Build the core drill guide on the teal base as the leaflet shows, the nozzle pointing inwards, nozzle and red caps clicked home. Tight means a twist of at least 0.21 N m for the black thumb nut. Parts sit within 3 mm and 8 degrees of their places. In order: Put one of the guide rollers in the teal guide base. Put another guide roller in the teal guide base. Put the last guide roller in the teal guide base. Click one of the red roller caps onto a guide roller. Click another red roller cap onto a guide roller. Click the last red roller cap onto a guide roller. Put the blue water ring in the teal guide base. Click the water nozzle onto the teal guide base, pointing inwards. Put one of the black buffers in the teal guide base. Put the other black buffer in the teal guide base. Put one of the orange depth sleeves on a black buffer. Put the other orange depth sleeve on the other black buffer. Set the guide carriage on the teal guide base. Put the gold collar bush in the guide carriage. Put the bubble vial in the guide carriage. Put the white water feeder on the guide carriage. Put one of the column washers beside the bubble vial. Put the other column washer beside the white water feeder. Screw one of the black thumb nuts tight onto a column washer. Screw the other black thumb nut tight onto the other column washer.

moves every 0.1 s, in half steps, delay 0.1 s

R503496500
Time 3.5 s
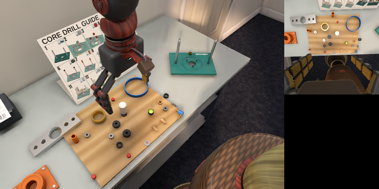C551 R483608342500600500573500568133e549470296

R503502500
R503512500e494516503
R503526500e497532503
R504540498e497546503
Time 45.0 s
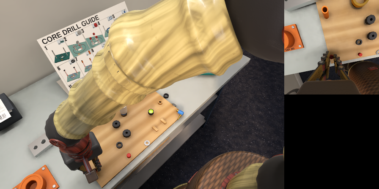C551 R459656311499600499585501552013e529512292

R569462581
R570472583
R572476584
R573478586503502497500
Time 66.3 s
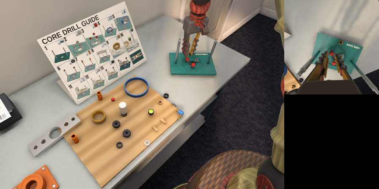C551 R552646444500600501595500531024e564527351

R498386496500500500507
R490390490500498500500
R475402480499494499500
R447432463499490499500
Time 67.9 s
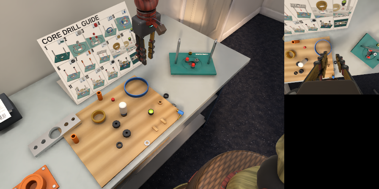C551 R492634405501600501576499565031e544514326

R413534443499482501500
R415536442499482501500
R415538445500482503500
R418546444500484503500
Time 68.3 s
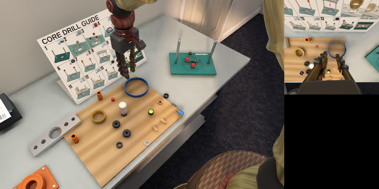C551 R474642393501600501567499574031e535517324

R425552448499484501500
R438560458499486501500
R455560472500490503500
R478552485
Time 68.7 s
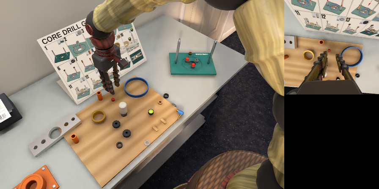C551 R462654385501600500560499580031e525523325

R496538496
R504518501
Re486502515
R503496500500500500500
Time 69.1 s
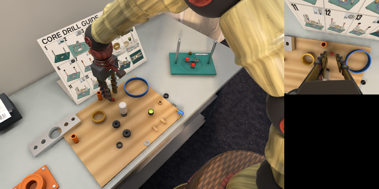C551 R461659385500600501560500580031e523525327

hold
hold
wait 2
R504496501
R506496503
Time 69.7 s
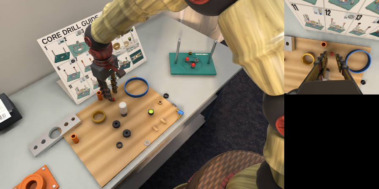C551 R461659384500600500560499580031e523525327

hold
hold
hold
R503510500
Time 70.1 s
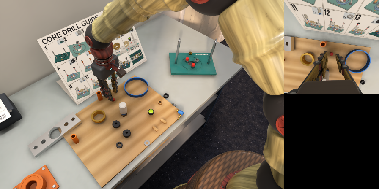C551 R462659385500600501560499580031e523525327

R503522500
R503530500499500501500
R503526500
R504522498
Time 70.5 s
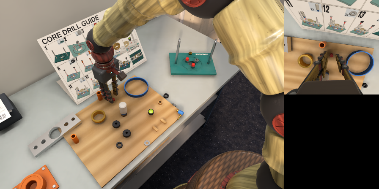C551 R462665385500600500560500580031e522527329

R501516499
R501508499
hold
hold
